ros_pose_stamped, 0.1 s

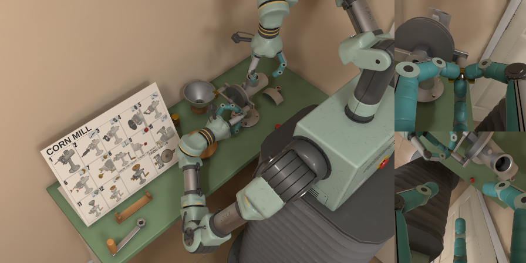R 370 -59 339, 0 0 -100, 13 -99 0, 68, tips 0 -42 146, 37 21 146, -36 21 147. L 393 -14 159, 0 -100 -1, -66 0 75, 10, tips 0 15 132, 12 -3 132, -11 -6 132. Base. Camera -194 713 1227, 46 -41 -79, -66 -75 0
right_pose: {position: {x: 0.3704, y: -0.0590, z: 0.3385}, orientation: {x: 0.998, y: 0.065, z: 0.001, w: 0.000}}
right_gripper: {position: 0.0684}
right_thumb: {thumb_x: 0.0000, thumb_y: -0.0419, thumb_z: 0.1465}
right_index: {index_x: 0.0368, index_y: 0.0213, index_z: 0.1464}
right_middle: {middle_x: -0.0364, middle_y: 0.0211, middle_z: 0.1468}
left_pose: {position: {x: 0.3928, y: -0.0144, z: 0.1595}, orientation: {x: 0.663, y: -0.251, z: 0.251, w: 0.659}}
left_gripper: {position: 0.0100}
left_thumb: {thumb_x: 0.0000, thumb_y: 0.0145, thumb_z: 0.1324}
left_index: {index_x: 0.0117, index_y: -0.0029, index_z: 0.1316}
left_middle: {middle_x: -0.0109, middle_y: -0.0062, middle_z: 0.1322}
base: {forward: 0.0000, left: 0.0000, turn_left: 0.000}

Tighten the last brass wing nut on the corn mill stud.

right_pose: {position: {x: 0.3701, y: -0.0589, z: 0.3387}, orientation: {x: 0.998, y: 0.065, z: 0.002, w: 0.001}}
right_gripper: {position: 0.0681}
right_thumb: {thumb_x: 0.0000, thumb_y: -0.0422, thumb_z: 0.1463}
right_index: {index_x: 0.0365, index_y: 0.0212, index_z: 0.1463}
right_middle: {middle_x: -0.0362, middle_y: 0.0209, middle_z: 0.1461}
left_pose: {position: {x: 0.3913, y: -0.0132, z: 0.1593}, orientation: {x: 0.672, y: -0.219, z: 0.217, w: 0.674}}
left_gripper: {position: 0.0146}
left_thumb: {thumb_x: 0.0000, thumb_y: 0.0176, thumb_z: 0.1323}
left_index: {index_x: 0.0137, index_y: -0.0044, index_z: 0.1316}
left_middle: {middle_x: -0.0135, middle_y: -0.0072, middle_z: 0.1322}
